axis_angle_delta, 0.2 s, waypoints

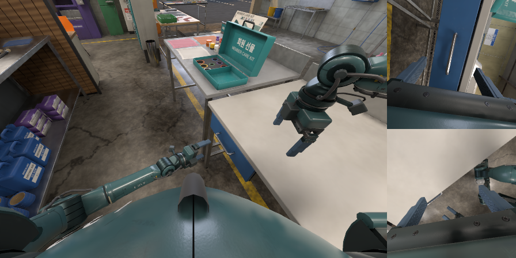R 367 -276 995, 1 0 -100, -100 9 -1, 110. L 471 -53 762, 56 -79 -25, 9 -24 97, 100. Base. Head 0 48. Camera 108 0 1312, 67 0 -74, 0 -100 0

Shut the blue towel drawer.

right position: 0.0 0.0 0.0
left position: -1.1 2.4 1.3; rotation: 0.82 0.41 -0.41 2.4; gripper: 10.6
base: 0.0 0.0 0.0
head: -0.1 0.0
